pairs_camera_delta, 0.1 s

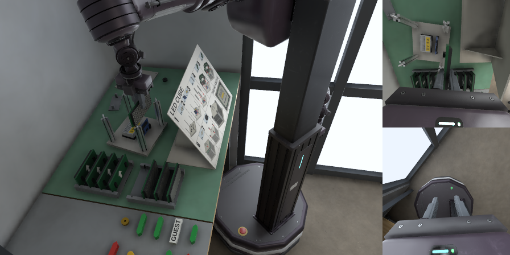R 569 67 1447, 8 69 72, 59 54 -59, 40. L -177 -80 1025, 8 69 72, 93 21 -30, 11. Base. Camera 1724, -8 -69 -72

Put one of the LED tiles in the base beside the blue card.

R: position x=+0 y=-1 z=+0 | L: position x=+4 y=-27 z=+27 rotation rx=+0.1 ry=+1.2 rz=+1.2 grip=-11 | base forward=+0 left=+0 turn_left=+0.0
